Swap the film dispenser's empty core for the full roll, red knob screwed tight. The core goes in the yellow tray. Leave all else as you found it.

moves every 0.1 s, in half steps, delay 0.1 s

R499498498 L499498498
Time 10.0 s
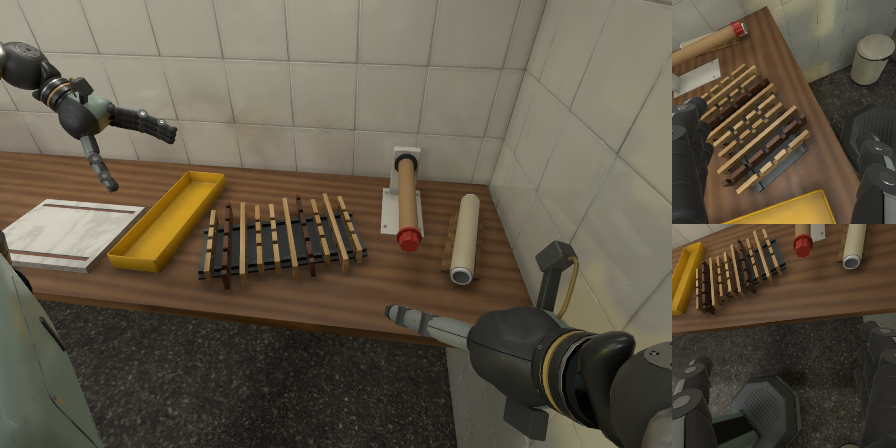C538 R534583311482566573596528499126t500425645i523574647m500574647r477574647e500538191 L406579402574565481453529417126t500576645i523426647m500426647r477426647e298572377

R502500499500504506500t500503500i500496500m500496500r500496500 L506498504508504497500t500496500i500504500m500504500r500504500
R506504504502512518500t500507500i500493500m500493500r500493500 L516498513516512492500t500492500i500508500m500508500r500508500
R514510510503526537500t500510500i500490500m500490500r500490500 L536498527533524486500t500490500i500510500m500510500r500510500
R523516515504540556500t500510500i500490500m500490500r500490500 L554498544553538476500t500489500i500510500m500510500r500510500
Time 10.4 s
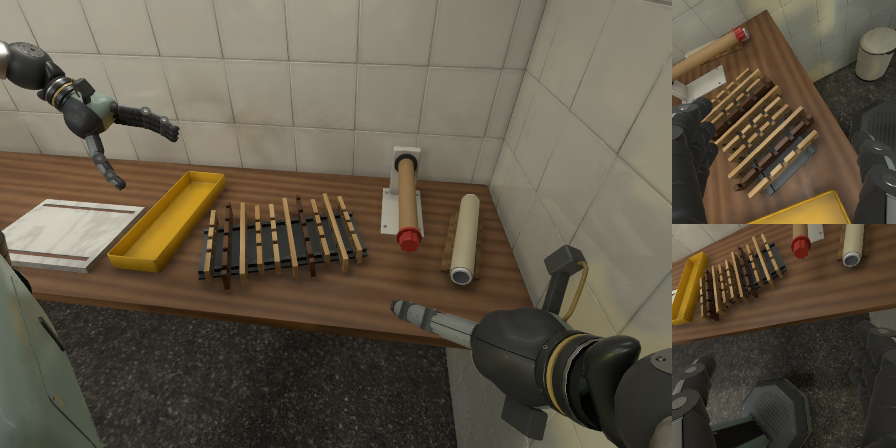C538 R535584312480562575590542490118t500431646i523566647m500566647r477566647e504542191 L410578405575563482447542426117t500569645i523434647m500434647r477434647e300572381

R528522519506550570500t500509499i500490499m500490499r500490499 L569496554567548469500t500491500i500510500m500510500r500510500
R529522521507554576500t500507499i500490499m500490499r500490499 L573498559572550469500t500492500i500510500m500510500r500510500
R527520522505552579500t500506500i500489500m500489500r500489500 L576500557574548471500t500494500i500511500m500511500r500511500
R524522525504550580500t500506500i500489500m500489500r500489500 L581504558578548469500t500494500i500511500m500511500r500511500
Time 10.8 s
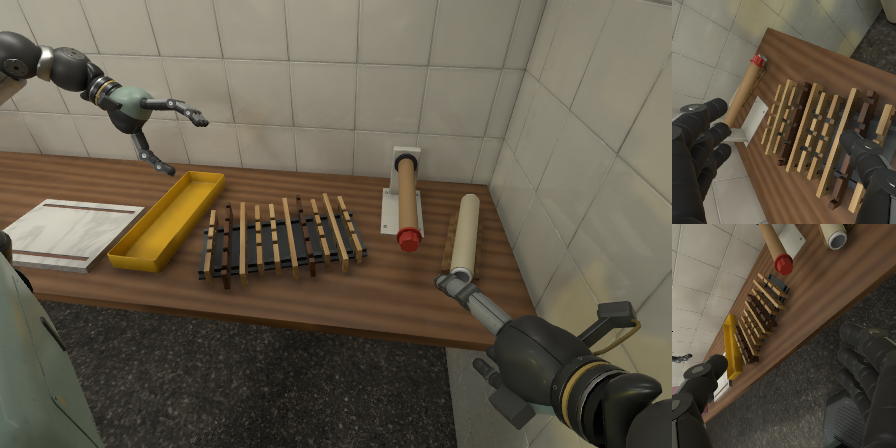C538 R542589317479548585546582465096t500440645i523553646m500553646r477553646e513560189 L426578418582555483443580480095t500559646i523446647m500446647r477446647e310575393

R522526526505550583500t500508500i500489500m500489500r500489500 L586508556581548472500t500493500i500511500m500511500r500511500
R523528528506548585500t500509500i500495500m500495500r500495500e522584501 L590512554582546474500t500493499i500504500m500504500r500504500
R519528529504542586500t500509500i500495500m500495500r500495500e519568506 L594516548584544478500t500492499i500504500m500504500r500504500
R516528526504538586500t500509500i500496500m500496500r500496500e514552510 L594520542584542480500t500491500
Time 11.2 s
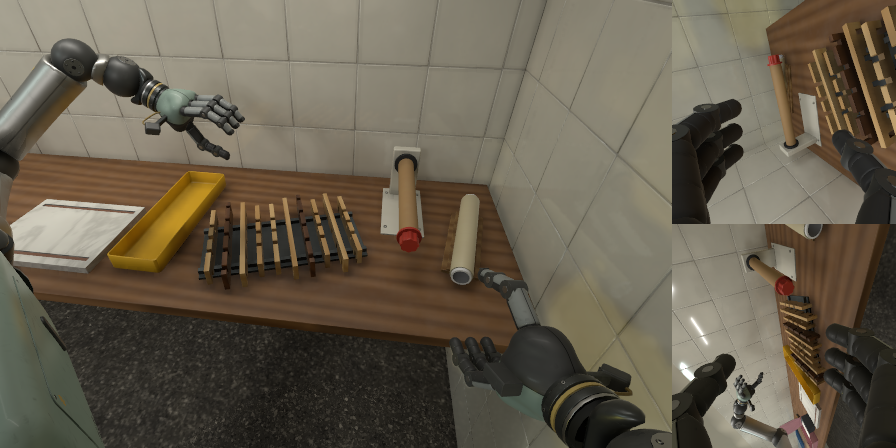C538 R547594324484533593475590464078t500448645i523544647m500544647r477544647e518578189 L446581430586548484464580548079t500552645i523455647m500455647r477455647e330587410

R514528527506536587500t500506500i500499500m500499500r500499500 L596522535585540482500t500498500i500504500m500504500r500504500
R512530527508534591500t500508500i500494500m500494500r500494500 L599526532589540482500t500486499i500510499m500510499r500510499
R511532530506532592500t500499499i500498500m500498500r500498500 L600530527589540487500t500499500i500501500m500501500r500501500
R506534534506530592500t500501500i500499500m500499500r500499500e511592524 L601534525590540490500
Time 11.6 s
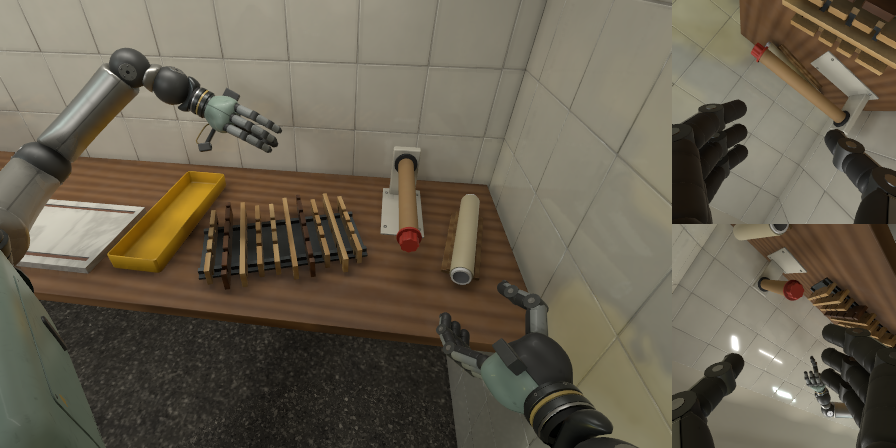C538 R551601331490521597418553480067t500455645i523540647m500540647r477540647e520589192 L467587438587547487495536593064t500543645i523462646m500461646r477461646e349591417

R503534537507528593500t500502500i500499500m500499500r500499500 L601534520591540492500t500502500
R500534536507524593500t500515499i500494500m500494500r500494500 L599536515590540495500
R498530535508520591500t500501500i500501500m500501500r500501500 L593536509586540496500
R494532536508520593500t500502500i500501500m500501500r500501500 L591536505587540498500i500499500m500499500r500499500
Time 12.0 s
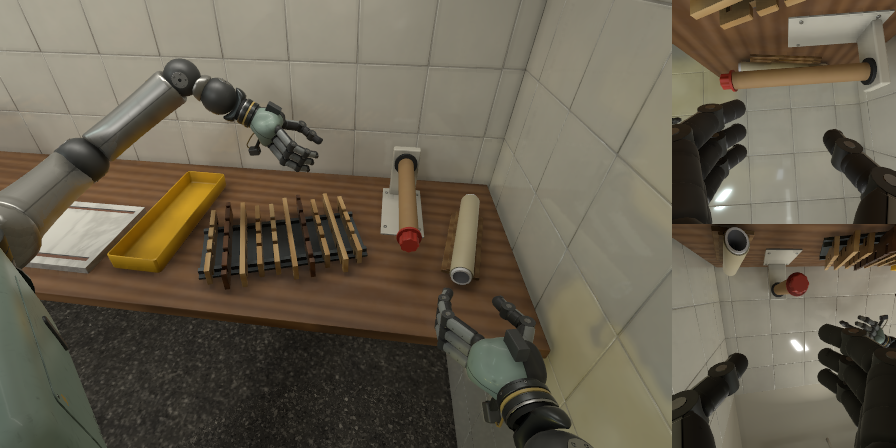C538 R552608339497511599401487498058t500462645i523537647m500537647r477537647e521609198 L490595442586551492526472592069t500545645i523458647m500458647r477458647e367590420

R491534539509518595500t500496500i500503500m500503500r500503500 L588536502588540502500
R487532541508516593500t500498500i500502500m500502500r500502500 L585534499587540504500
R484532542509514595500 L583534495588542506500
R480530545511514594500 L581534494588542508500
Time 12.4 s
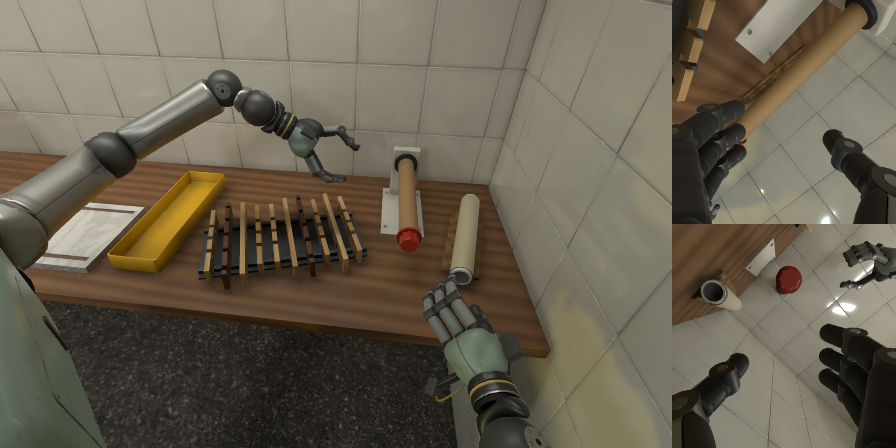C538 R550615348503504600434425505064t500458645i523540647m500540647r477540647e518627207 L509604442582557500551427545070t500545645i523458647m500458647r477458647e383586420

R477530547511512594500 L572530493579538507500
R472528546511510594500 L557524494563530504500
R467528548512508596500 L537516497544520503500
R467526548511508594500 L515506499522508501500
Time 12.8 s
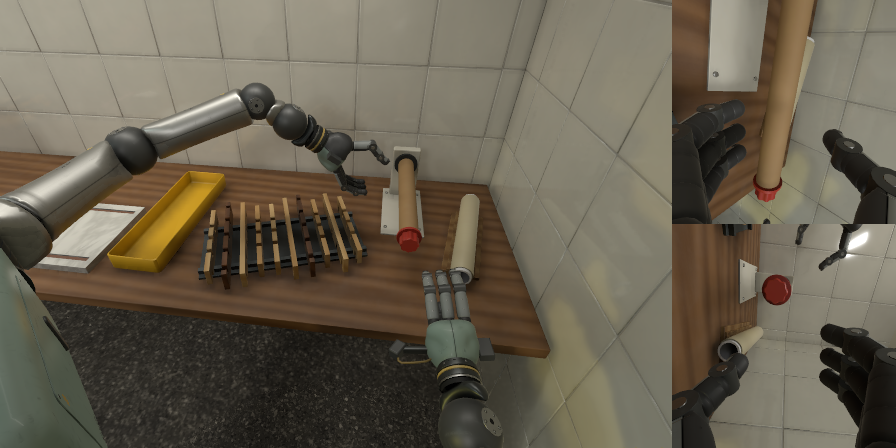C538 R545622359509501600499400501064t500458645i523540647m500540647r477540647e512643219 L522610442581559508559420495070t500545645i523457647m500457647r477457647e393583418

R467526548510508592500 L502500499506502500500
R466524547511506590500
R471522538510506573500 L497498499
R482514526505504549500
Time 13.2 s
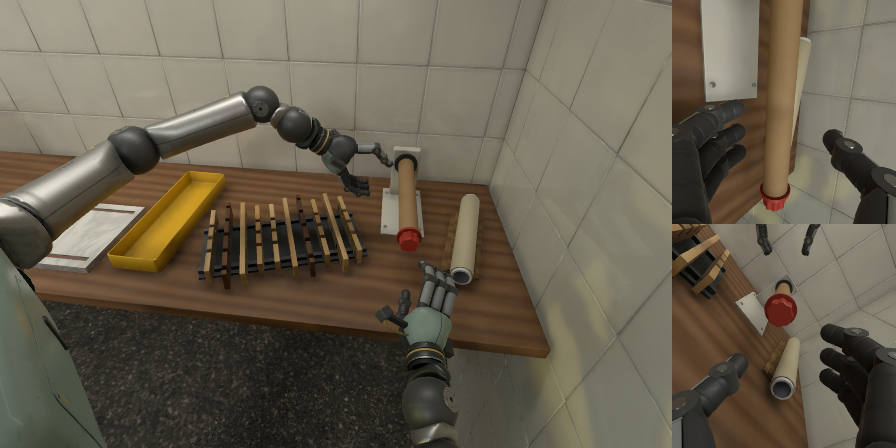C538 R539627369513500599559420492064t500458645i523540647m500540647r477540647e503655231 L523610442581559509559420492070t500545645i523457647m500457647r477457647e394582418

R490506512503502526500
R495500504502500510500
R497500499
hold
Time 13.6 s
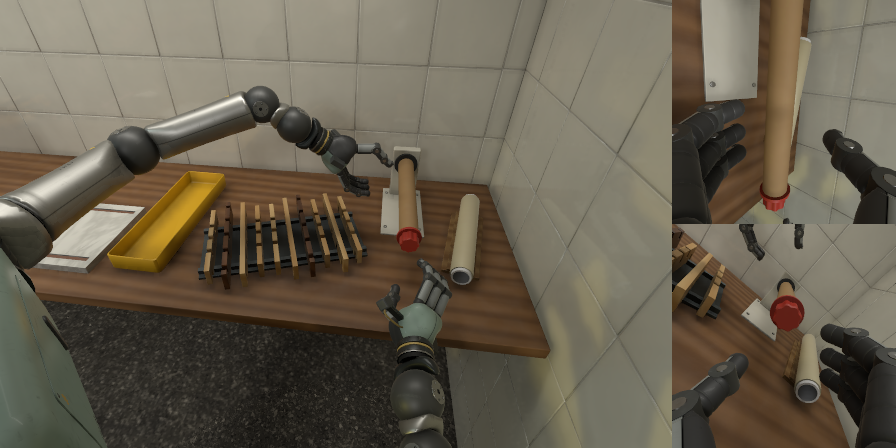C538 R538629371514500599569428491064t500458645i523540647m500540647r477540647e501656233 L523610442581559509559420492070t500545645i523457647m500457647r477457647e394583418

hold
hold
hold
R499496496 L497496497
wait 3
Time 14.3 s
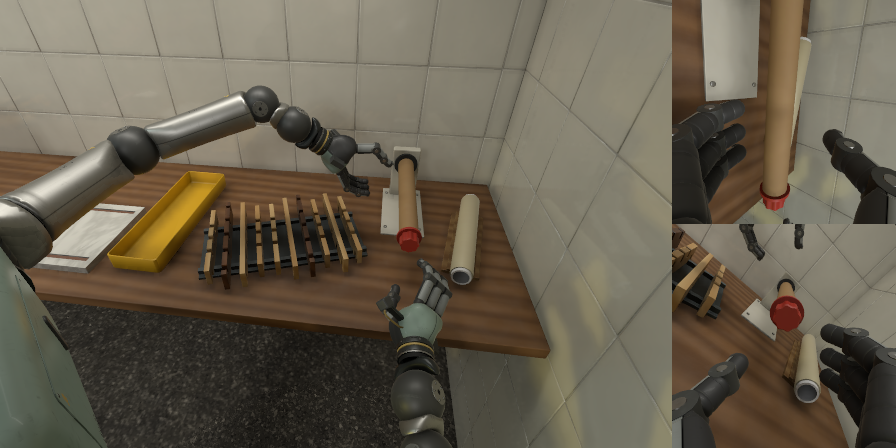C538 R538628370514500599569428491064t500458645i523540647m500540647r477540647e501656233 L523610441581559509559420492070t500545645i523457647m500457647r477457647e394582418

R498496513t500502500i500498500m500498500r500498500 L508506499t500498500i500502500m500502500r500502500
R500492530t500505500i500495500m500495500r500495500 L522518501t500497500
R503490554 L542536504t500488499i500506500m500506500r500506500
R504488575500502500500t500505500i500495500m500495500r500495500 L557548505500502500500t500498500i500502500m500502500r500502500
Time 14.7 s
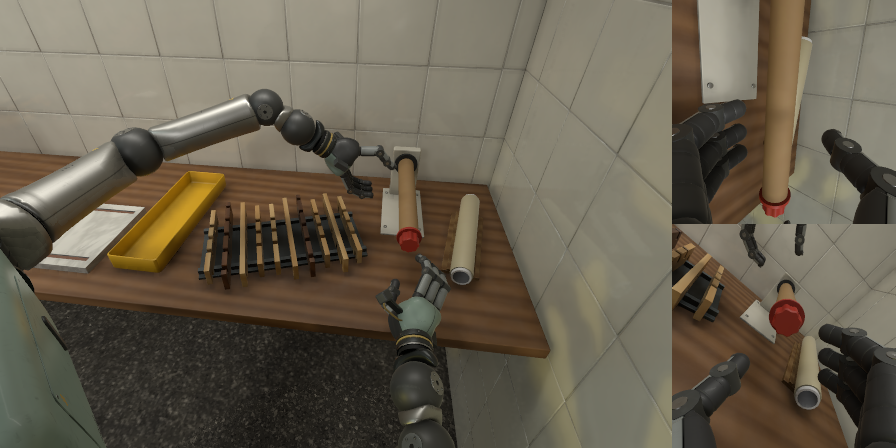C538 R538627377514500599568428491058t500461645i523537647m500537647r477537647e503657240 L527614442581559509559420492064t500542645i523460647m500460647r477460647e398584416

R505488579t500504500i500498500m500498500r500498500 L561550503t500493499i500504499m500504499r500504499
R505492573t500514497i500493499m500493499r500493499 L556544503t500503500i500499500m500499500r500499500
R504494556t500502500i500499500m500499500r500499500 L546534502
R502496540t500499500 L537526501
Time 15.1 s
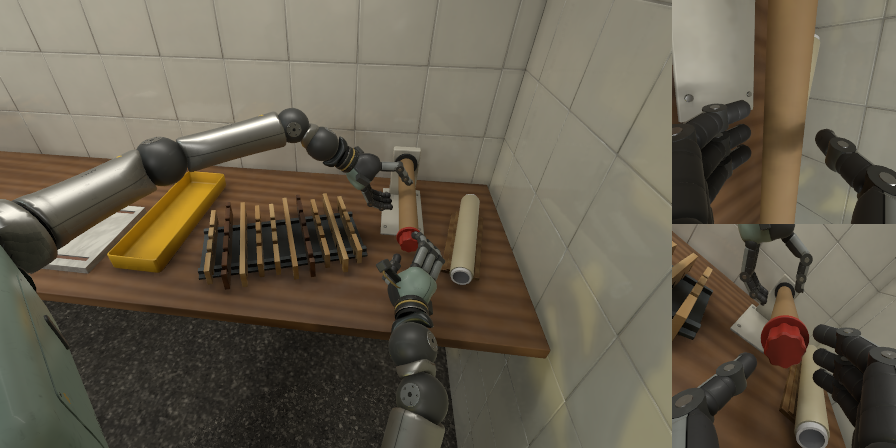C538 R540626393514500599569428490045t500470644i523532646m500532646r477532646e504656255 L540624444581559508559420492060t500539645i523461647m500461647r477461647e411586411

R502496523 L528518500
R502498510 L516510498
L506502498
L499500498
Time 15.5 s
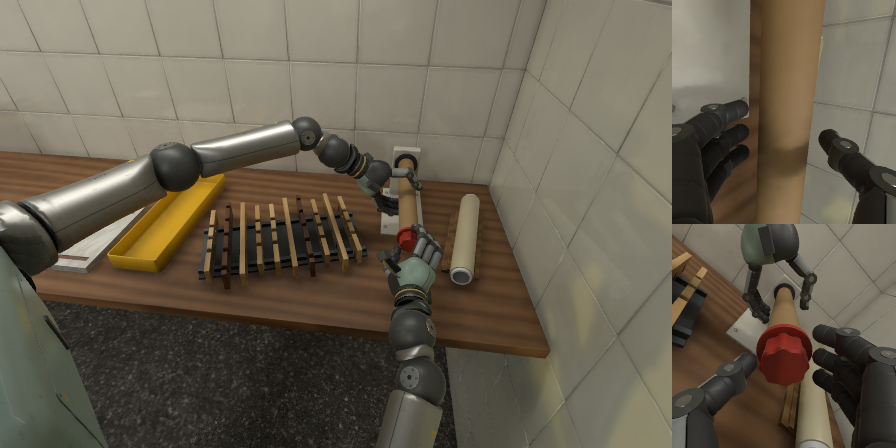C538 R540626396514500599569428490050t500466645i523534647m500534647r477534647e504655258 L545627444581559508559420491063t500541645i523461647m500461647r477461647e417587408

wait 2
Rt500501500i500498500m500498500r500498500
R500500500502498499500t500505500i500495500m500495500r500495500
Rt500508500i500492500m500492500r500492500
R499498498t500511500i500489500m500489500r500489500
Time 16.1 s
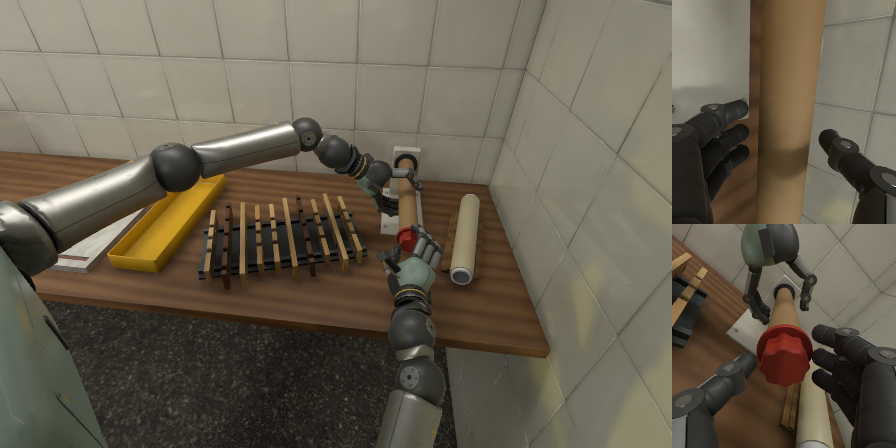C538 R540626396514500599568428490046t500467645i523531647m500531647r477531647e504655258 L545627444581559508559420492063t500541645i523461647m500461647r477461647e417587408

Rt500503500i500499500m500499500r500499500
Rt500512496i500495498m500494498r500495498
Rt500523491i500491497m500487496r500491497
Rt500531486i500485495m500482494r500485495
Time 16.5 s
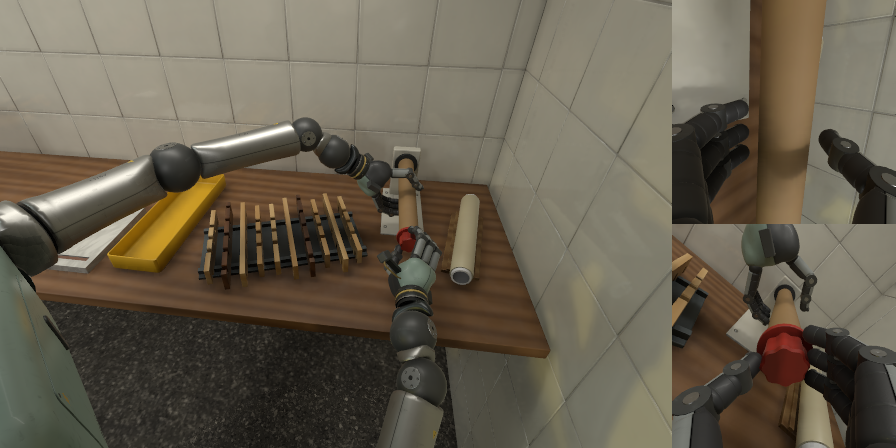C538 R540626396514500599568428490037t500473644i523524646m500528647r477524646e504655258 L545627444581559508559420492063t500541645i523461647m500461647r477461647e417587408

Rt500528487m500481494
R501494497500500494500t500529487i500490497m500474493r500490497
R502492495493500451500i500492498m500472492r500493499e529480487
R502492495487500407500e547466476
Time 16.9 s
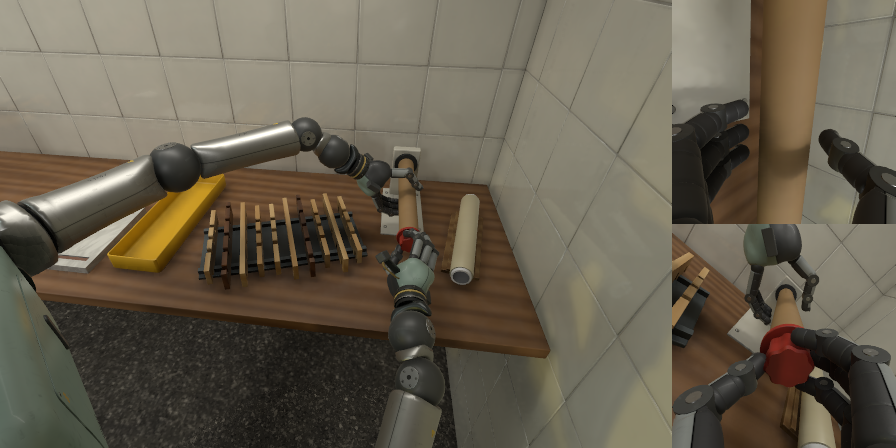C538 R540627397514500599564424491034t500477643i523514643m500529646r477513643e506654257 L544627444581559508559420492063t500541645i523461647m500461647r477461647e417587408

R502492495485498384500t500529487m500472492
R501492496484498380500i500493498
R501492496483498378500
R499492496483498378500
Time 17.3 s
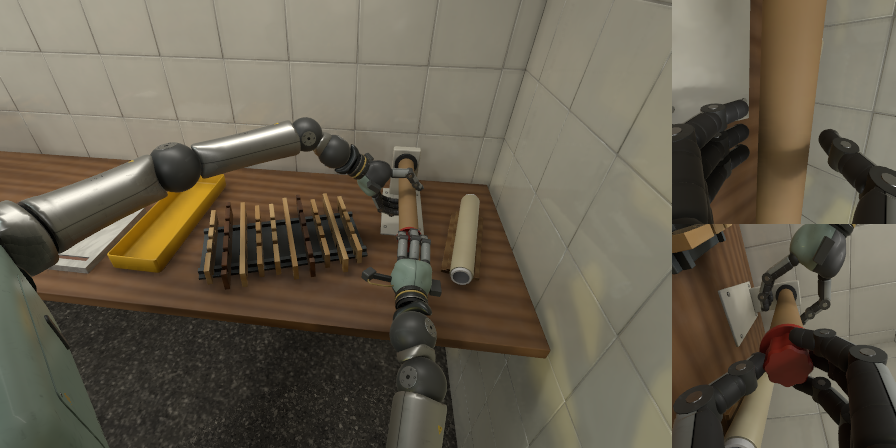C538 R540627396514500599486401502034t500477644i523513643m500529647r477512644e516646252 L545627444581559508559420492063t500541645i523461647m500461647r477461647e417587408

R499492496483498378500
R497494497484500380500t500528487i500494498m500473491r500496498
R494494496484500380500
R494496496482498381500t500526488i500495498m500474492r500497499
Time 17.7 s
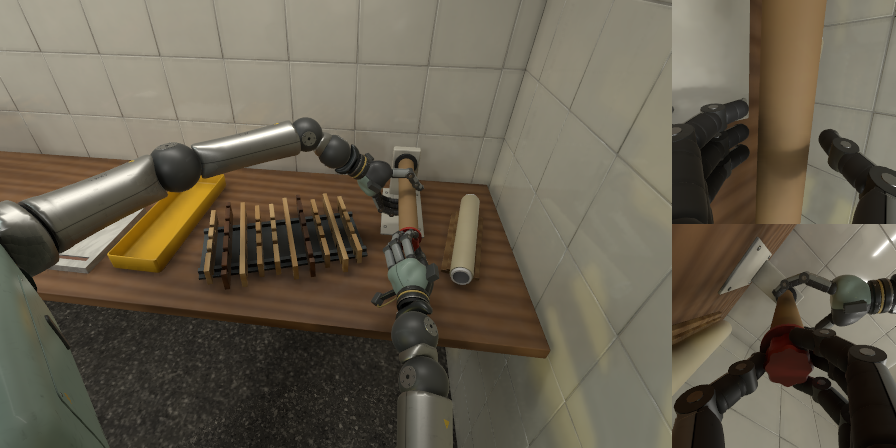C538 R541626396514499599414450512034t500477644i523514644m500529647r477513644e523638249 L545627444581559508559420492063t500541645i523461647m500461647r477461647e417587408

R494496496482498381500
R494498496482500381500t500526489
R494500496482500381500
R494502496482500381500
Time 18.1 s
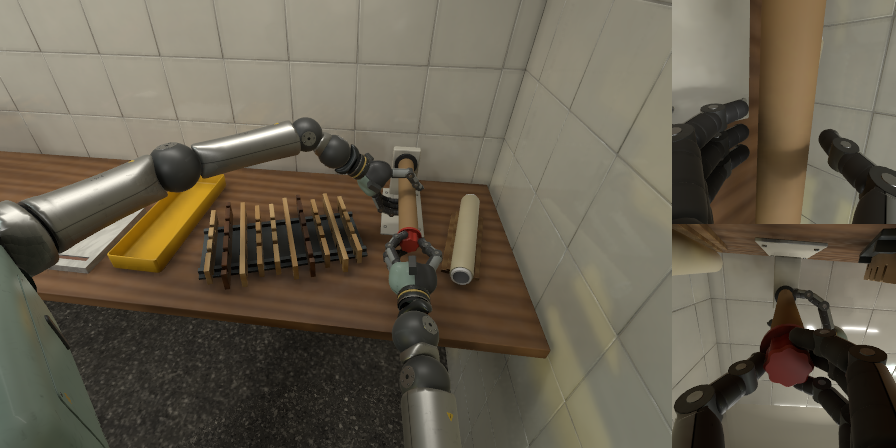C538 R541625396514499599407535513034t500477644i523514644m500529647r477513644e529629248 L545627444581559508559420492063t500541645i523461647m500461647r477461647e417587408

R495502498481498379500e522460503
R497504497483500383500
R497506497483500383500
R499506496481500379500t500525490
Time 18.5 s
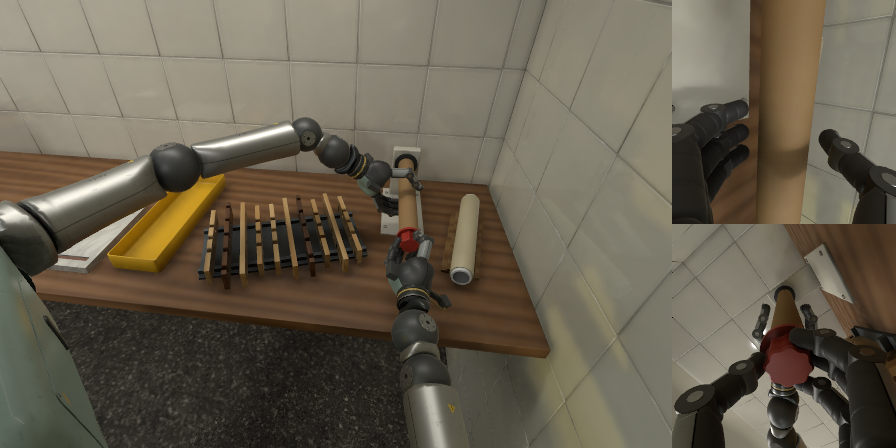C538 R540625396513499599470595505034t500477644i523514644m500529647r477513644e533622248 L544627444581559508559420492063t500541645i523461647m500461647r477461647e417587408

R501506496482500381500
R502506495483500389500
R502506495489500429500t500524490i500496499m500475492r500497499
R505506496494502472500
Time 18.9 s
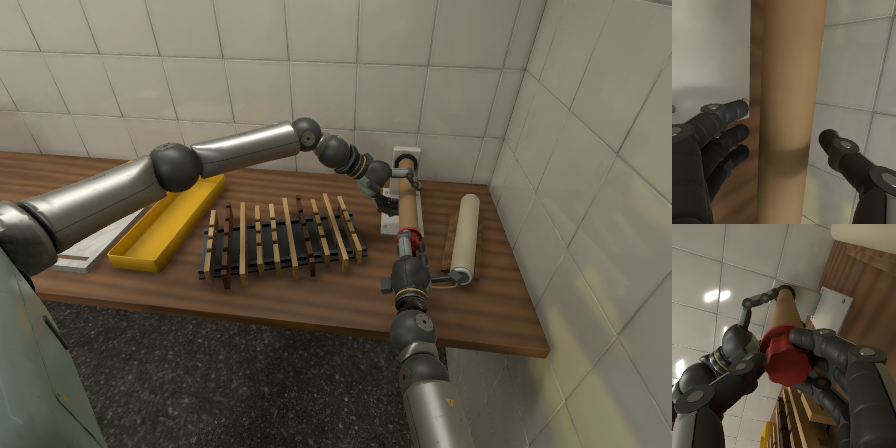C538 R539625396513499599549587494034t500477644i523514644m500529647r477513644e535616249 L544627444581558508559420492063t500541645i523461647m500461647r477461647e417587408

Rt500523490r500498499
hold
R505506496499500498500t500517493i500497499m500481495
R505504496496500478500t500506498i500499500m500494499r500499500
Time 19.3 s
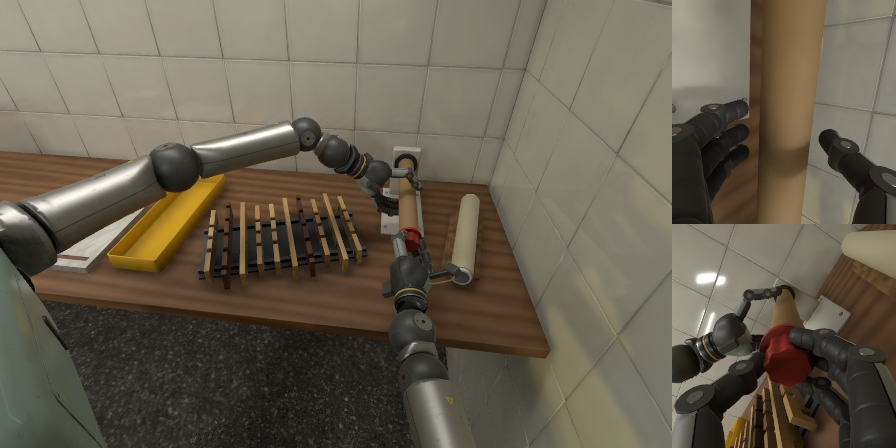C538 R539625396513499599554584493034t500477644i523514644m500529647r477513644e535616249 L544627444581558508559420492063t500541645i523461647m500461647r477461647e417587408

R504504494492502454500t500499500i500501500m500501500r500501500e507482506
R504502494492502443500
R505502496491500446500i500502500m500501500r500502500
R505500496494500472500t500501500i500502500m500501500
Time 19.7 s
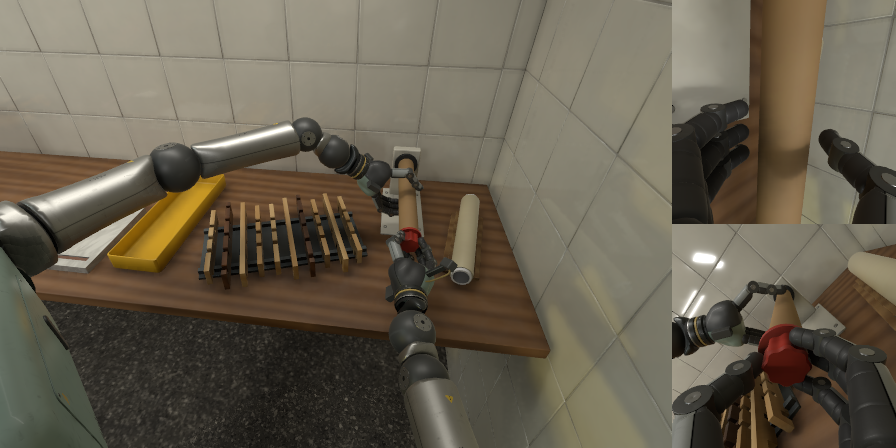C538 R539625396513499599578561490039t500474645i523514644m500530647r477513644e536612249 L545627444581559508559420492063t500541645i523461647m500461647r477461647e417587408

R503500497500502506500t500499499i500504500m500503500r500505500
R503500497508502550500t500495499i500510501m500506499r500513501
R501500497513502587500t500492499i500514502m500507499r500520502
R499500498514500608500t500492500i500513502m500504499r500517502
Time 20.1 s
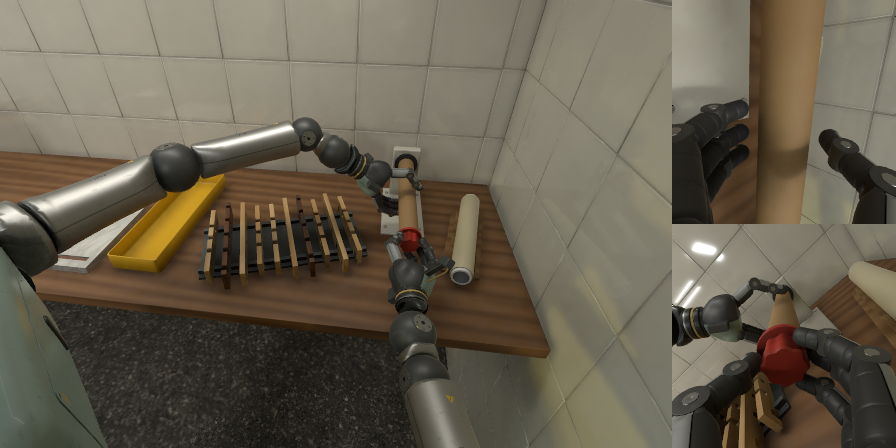C538 R540626396514499599567574491045t500470644i523521645m500534647r477521644e536615248 L545627444581559508559420492063t500541645i523461647m500461647r477461647e417587408

R496498499517500615500t500496501m500501500r500509502
R498498501516502620500t500499501i500505501m500498500r500502501
R496500501515502618500m500497500
R497498499516502620500m500497500e486530503
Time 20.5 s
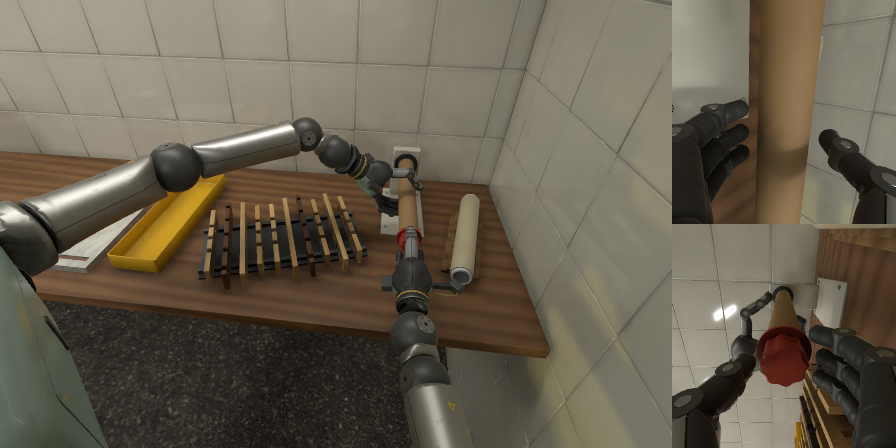C538 R540625396514500599487599502053t500465645i523531646m500535646r477533646e532622248 L545627444581559508559420492063t500541645i523461647m500461647r477461647e417587408

R497498499517502617500
R497498499518502619500
R497500499517500617500m500499500
R497498499517500617500
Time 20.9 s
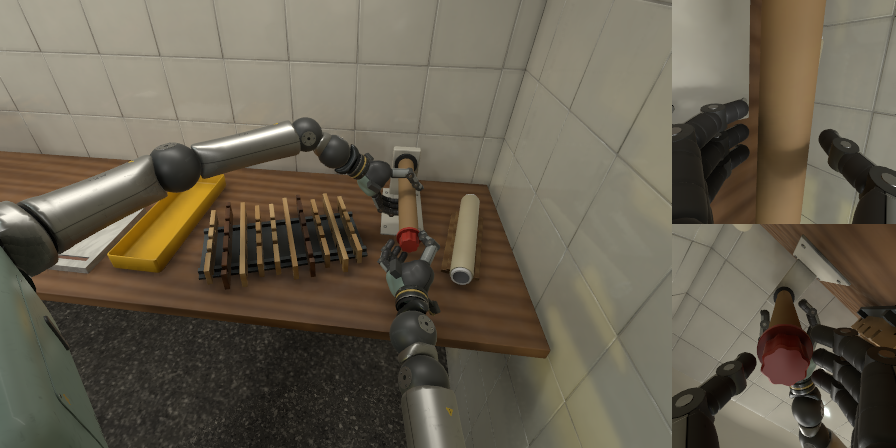C538 R540626396514500599416553512050t500466645i523532647m500533646r477533646e529629248 L545627444581559508559420492063t500541645i523461647m500461647r477461647e417587408

R497498499517502622500
R497498499516502620500e477534508
R498498501517500617500
R500496500518500619500
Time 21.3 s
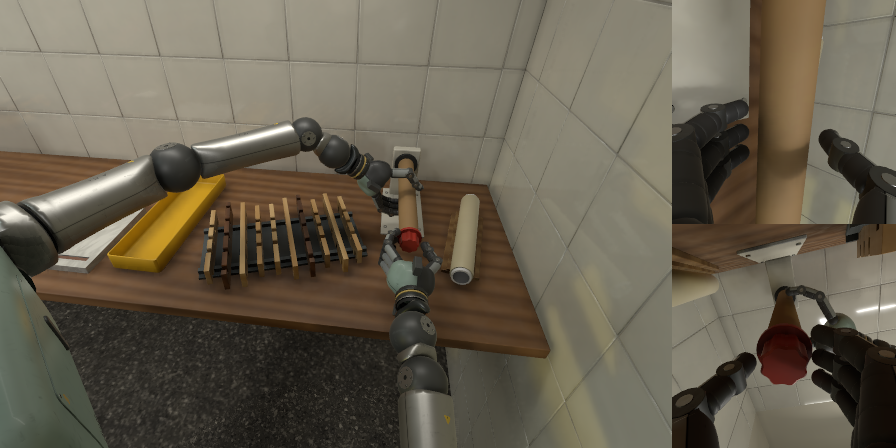C538 R540626396514500599407467513050t500466645i523532647m500533646r477533646e523637249 L545627444581559508559420492063t500541645i523461647m500461647r477461647e417587408

R497498499516502620500
R497498499516502620500
R496498499516500620500
R497498499516500620500
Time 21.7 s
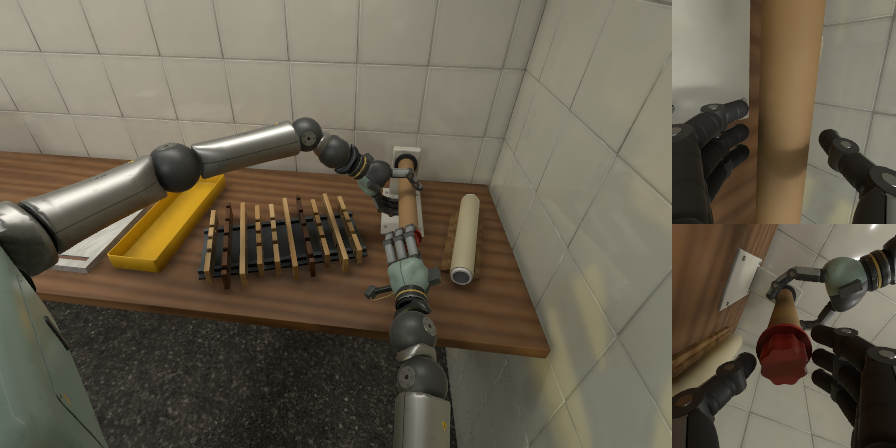C538 R540626396514500599468406504050t500466645i523532647m500533646r477533646e516646252 L545627444581559508559420492063t500541645i523461647m500461647r477461647e417587408

R497496499516502620500
R497498499517502617500e461532527
R497498499517502611500
R497498499511500571500
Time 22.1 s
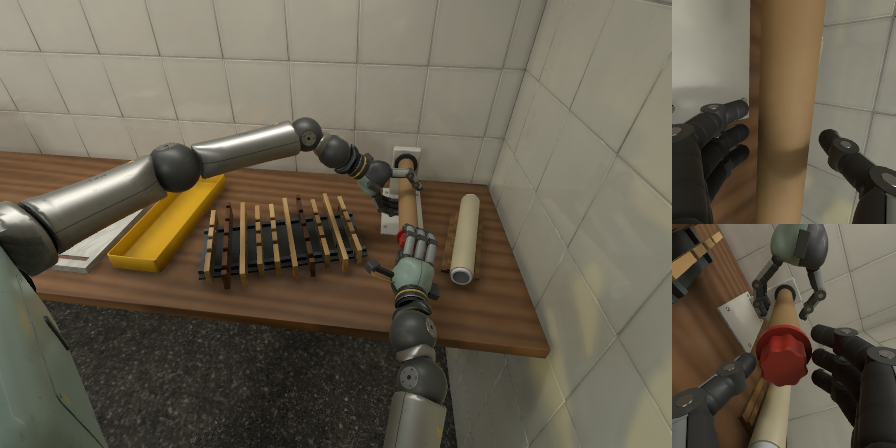C538 R540626396514500599553415492050t500466645i523532647m500533646r477533646e507654257 L545627444581559508559420492063t500541645i523461647m500461647r477461647e417587408

R498496501503500525500
hold
R497498499
hold
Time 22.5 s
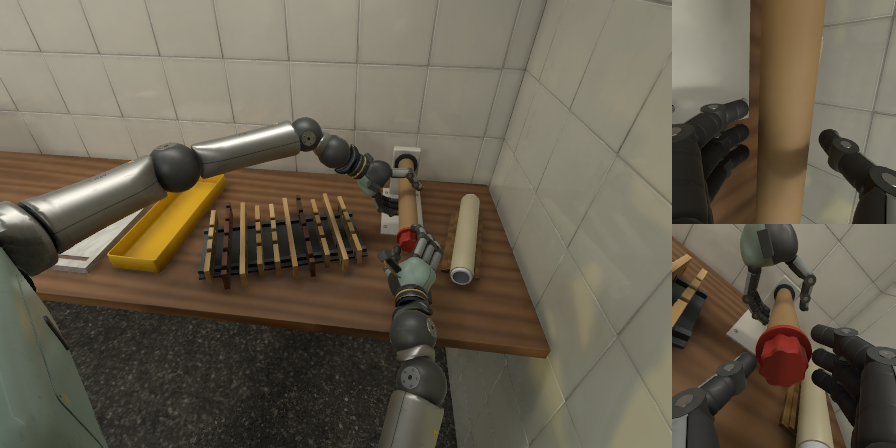C538 R540626396514500599569428490050t500466645i523532647m500533646r477533646e506654258 L545627444581559508559420492063t500541645i523461647m500461647r477461647e417587408

hold
R497498499507500549500t500504500i500496500m500497500r500497500
R497498499514500597500t500507500i500494500m500493500r500493500
R497498499517500615500t500507500m500490500r500490500
R497496499515502612500i500495500m500495500r500495500
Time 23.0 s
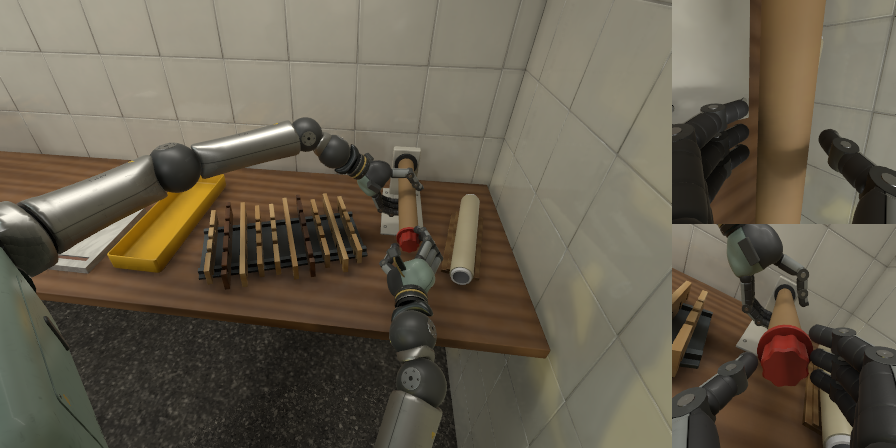C538 R540626396513500599593467487042t500469645i523528647m500529647r477529646e498658263 L545627444581559508559420492063t500541645i523461647m500461647r477461647e417587408

R497498499509500571500t500506500i500495500m500501500r500495500
R497500499502500518500t500506498i500497499m500496499r500498499
R499500498494500453500t500518493i500492497m500488497r500492497
R499500498486500405500t500525489i500488496m500483495r500488496
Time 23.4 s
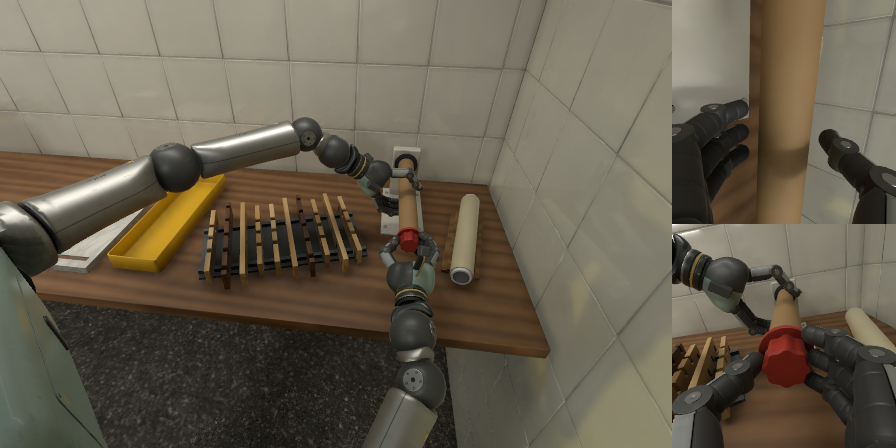C538 R540626396514500599599503486037t500474645i523523646m500529647r477523646e496659265 L545627444581559508559420492063t500541645i523461647m500461647r477461647e417587408

R501498497485500384500t500521491i500491497r500491497
R503496497484498380500t500521492i500494498m500481495r500492498e556466462
R503494497485498382500t500521492i500496500m500480495
R502494495484498380500i500497500
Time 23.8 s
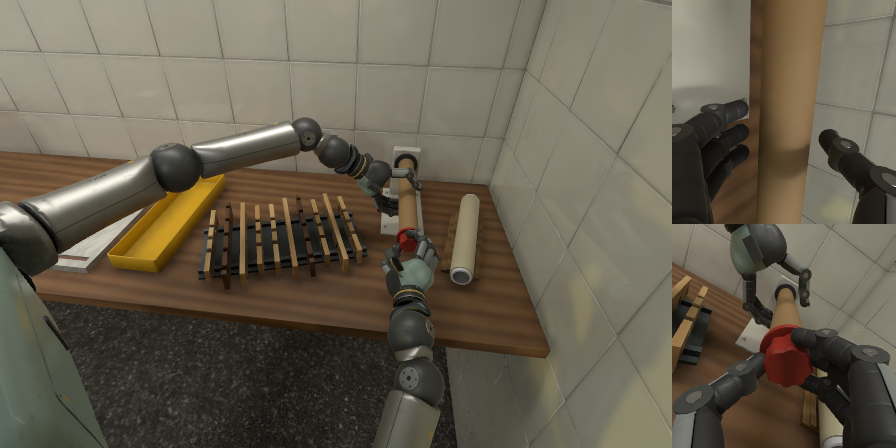C538 R540626396514500599568427491033t500477643i523514643m500528646r477518644e507653257 L545627444581559508559420492063t500541645i523461647m500461647r477461647e417587408

R501494496486498380500t500520493i500499500m500482496r500494499
R501492496484498380500t500518493m500483496r500495499
R499492496485500382500t500517494i500501500m500484496r500496499
R499492496485498382500t500515495i500501500m500485496r500497499
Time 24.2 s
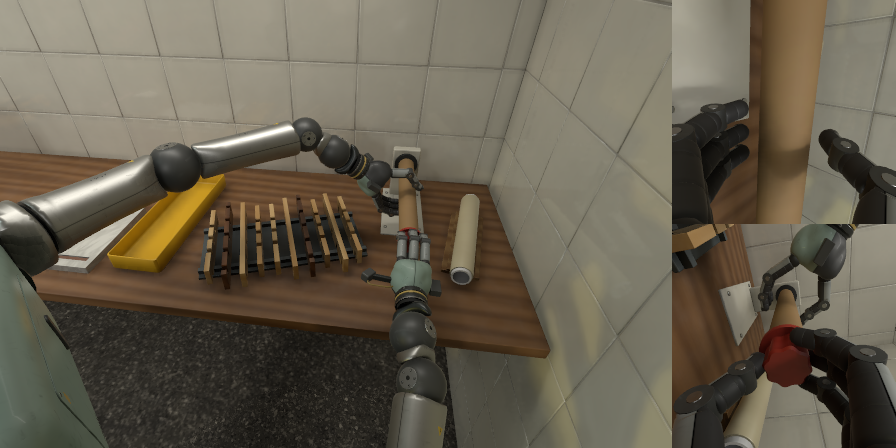C538 R540626396514500599485401502033t500477644i523514644m500527647r477517645e516646251 L545628444581559508559420492063t500541645i523461647m500461647r477461647e417587408

R497492497485498382500t500514496i500502501m500486497r500498500
R497492497484498380500t500513496m500487497r500499500
R497494497484498380500t500513496e536454493
R497494497484498380500t500512496i500501500m500488497
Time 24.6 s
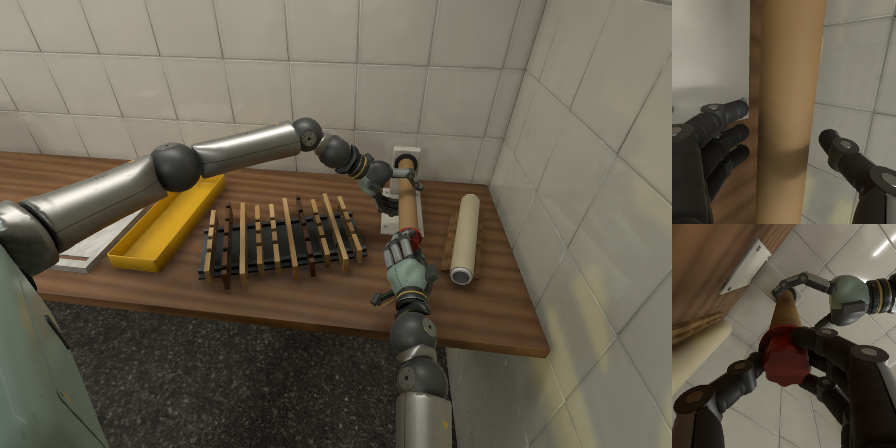C538 R540626396514500599414450512034t500476645i523516645m500527647r477518645e523637248 L545627444581559508559420492063t500541645i523461647m500461647r477461647e417587408

R495496498483500383500t500511497i500502501m500489498r500500499
R495496498483500378500t500510497r500501500
R495496498483498378500
R495498498481498379500i500501500m500489497
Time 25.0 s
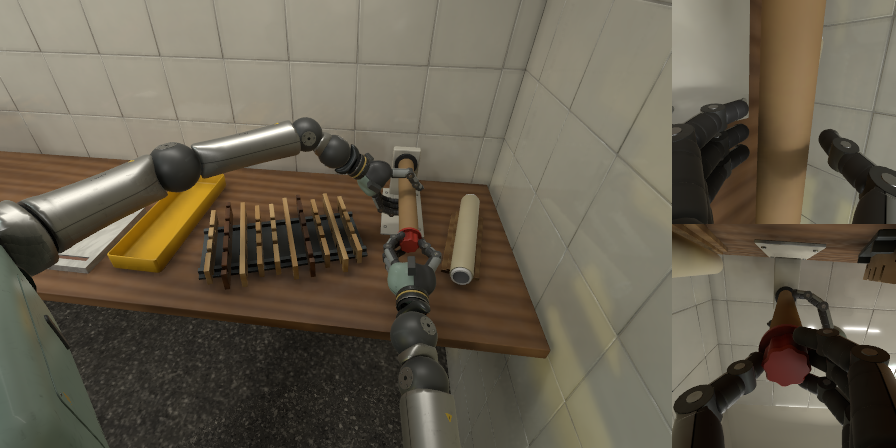C538 R541626396514499599407535513034t500476645i523517645m500527647r477519645e529629247 L545627444581559508559420492063t500541645i523461647m500461647r477461647e417587408

R496500499482498381500i500500499m500488497r500498500
R496500499484498380500
R497502497484500380500
R497502499482500381500
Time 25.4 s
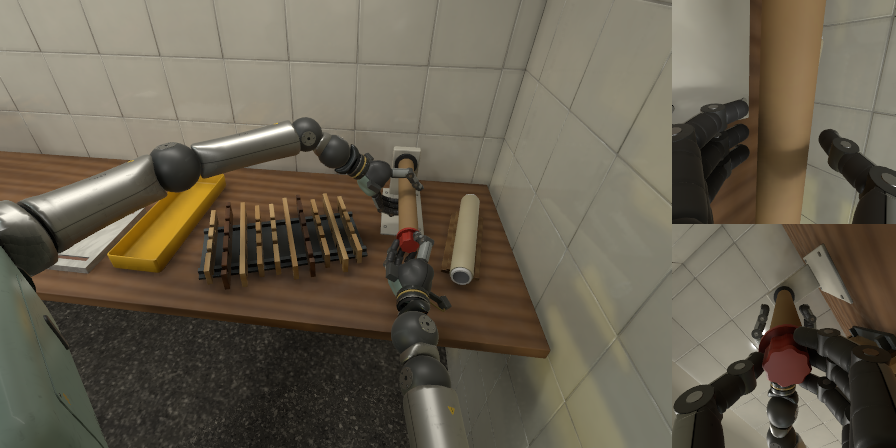C538 R540625396513499599470595505034t500476645i523517645m500527647r477518645e533622248 L545627444581559508559420492063t500541645i523461647m500461647r477461647e417587408

R497502499481500379500
R499502498482500387500e516462509
R501502497490500431500
R501502497
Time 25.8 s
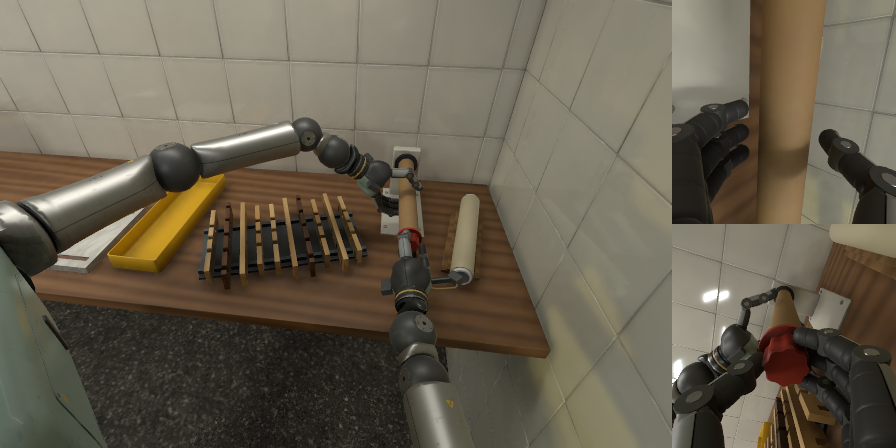C538 R540625396514500599550587494034t500476645i523517645m500527647r477518645e536615249 L544627444581559508559420492063t500541645i523461647m500461647r477461647e417587408

R501502497499500496500
hold
hold
R501502497494500453500t500508498m500491498r500499500
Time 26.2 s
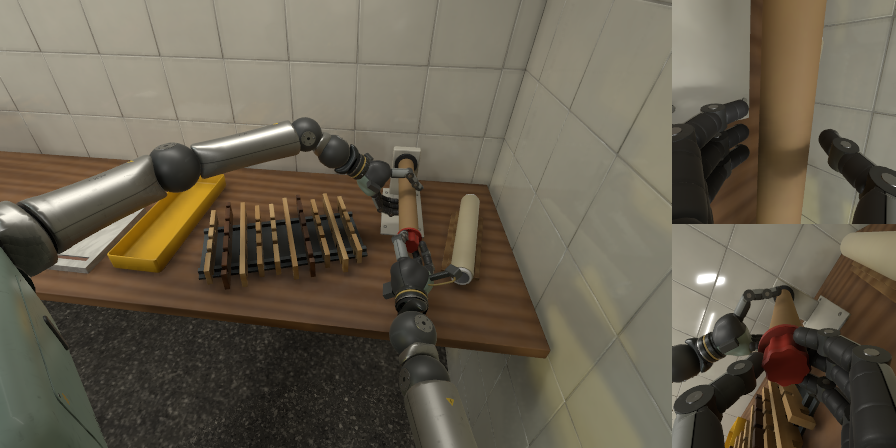C538 R540625396513499599554584493034t500476645i523517645m500527647r477518645e536614249 L545627444581559508559420492063t500541645i523461647m500461647r477461647e417587408

R501502497487500413500t500503499m500497499
R503502497491500440500t500499500m500501500r500501500
R504500499498500494500i500501500
R502500499507502549500i500502500m500501500r500502500
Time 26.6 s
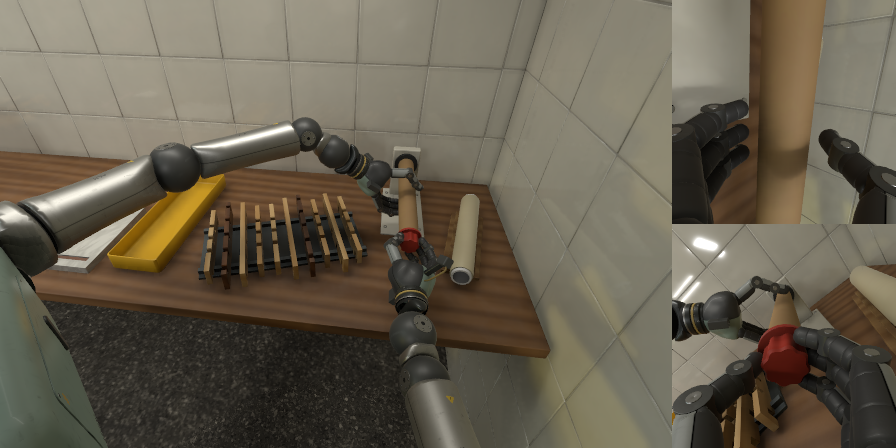C538 R540625396513499599582556489037t500473645i523517645m500528647r477518646e537612249 L545627444581559508559420492063t500541645i523461647m500461647r477461647e417587408

R500500500512502585500t500501500m500502500r500502500
R500500500514502608500t500498499i500504500m500504500r500504500
R500498500515502618500t500494500i500509501m500506500r500509501
R499498498516502620500t500492500i500511502r500511501
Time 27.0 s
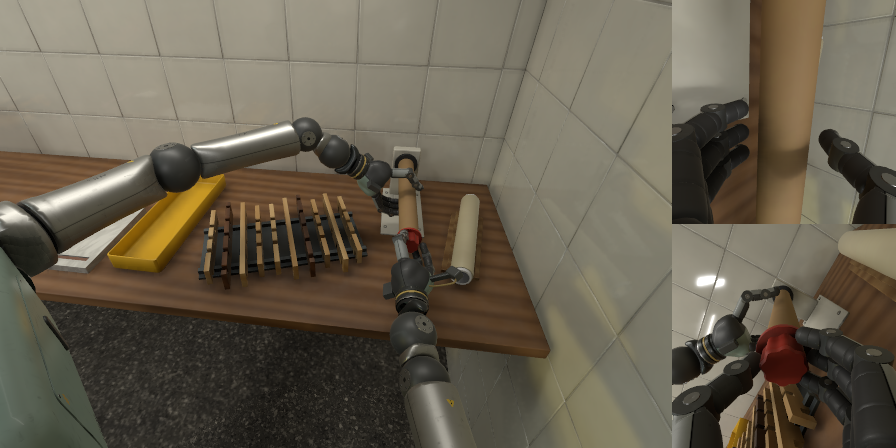C538 R540626396514500599532595496042t500471645i523520645m500530647r477521646e534618248 L545627444581559508559420492063t500541645i523461647m500461647r477461647e417587408

R497498499518500619500i500510502r500509501
R496498499518502619500t500497500m500500499r500506500e485530501
R497498499517502617500
R497496499518502619500t500501500i500502500
